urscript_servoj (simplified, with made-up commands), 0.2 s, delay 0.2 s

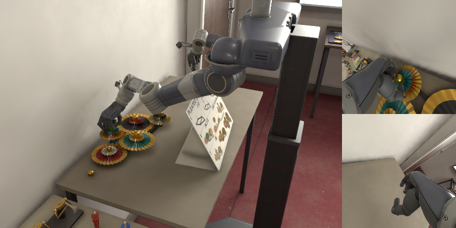R joints 86 59 -85 102 27 -87 67, 438 -479 1001, -1 1 -100, 53 -85 -1, 22, tips 17 21 106, 17 73 107, 7 43 74, -10 40 66, -21 39 60. L joints -12 62 -69 29 22 -82 104, 630 51 880, 0 0 -100, -56 -83 0, 19, tips 17 -23 107, 17 -71 108, 6 -43 74, -10 -40 66, -21 -39 59. Torso joints 682. Base. Camera -148 1166 1735, 34 -79 -50, -92 -40 0
right: servoj([1.4967, 1.0329, -1.4784, 1.7735, 0.4632, -1.5103, 1.1740])
right: rq_move(196)
right: set_thumb([0.017, 0.021, 0.106])
right: set_index([0.017, 0.073, 0.107])
right: set_middle([0.007, 0.043, 0.074])
right: set_ring([-0.010, 0.040, 0.066])
right: set_little([-0.021, 0.039, 0.060])
left: servoj([-0.2176, 1.0850, -1.2128, 0.5101, 0.3807, -1.4266, 1.8215])
left: rq_move(204)
left: set_thumb([0.017, -0.023, 0.107])
left: set_index([0.017, -0.071, 0.108])
left: set_middle([0.006, -0.043, 0.074])
left: set_ring([-0.010, -0.040, 0.066])
left: set_little([-0.021, -0.039, 0.059])
set_torso([0.682])
set_base([0.000, 0.000, 0.0000])

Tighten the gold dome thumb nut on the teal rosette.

right: servoj([1.4968, 1.0330, -1.4783, 1.7723, 0.4636, -1.5094, 1.1733])
right: set_middle([0.007, 0.044, 0.073])
left: servoj([-0.2043, 1.0787, -1.2193, 0.5353, 0.3760, -1.4244, 1.8080])
left: rq_move(240)
left: set_thumb([0.017, -0.030, 0.106])
left: set_index([0.018, -0.063, 0.108])
left: set_middle([0.006, -0.044, 0.075])
left: set_ring([-0.010, -0.041, 0.066])
set_base([0.000, 0.000, 0.0002])
